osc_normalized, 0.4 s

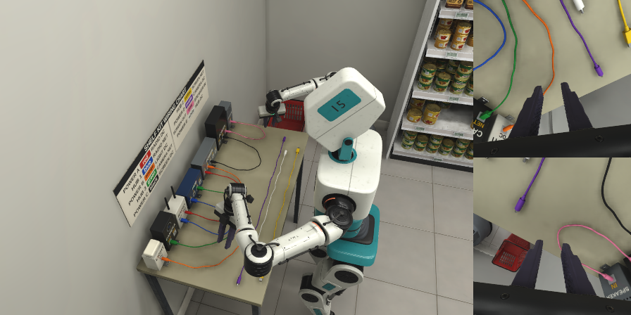R 460 -445 111, 17 -32 -93, 89 45 1, 32. L 455 294 112, 16 32 -93, -90 43 -1, 32. Base. Camera 82 1013 1431, 26 -64 -72, -95 -31 -6

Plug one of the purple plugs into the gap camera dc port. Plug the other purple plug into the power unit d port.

[-0.331, -0.058, -0.062, -0.003, -0.007, -0.441, 0.50, -0.343, 0.341, -0.046, 0.007, 0.002, 0.451, 0.50, 0.000, 0.000, 0.000]
